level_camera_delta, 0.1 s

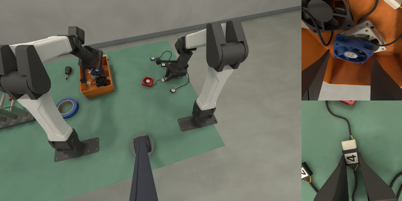R 97 613 487, -24 97 -9, -27 2 96, 23. L -331 577 524, 11 89 45, -98 1 21, 71. Camera 627, 0 88 48, 100 0 0

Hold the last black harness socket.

R501499496498500500490 L502466508503500500500
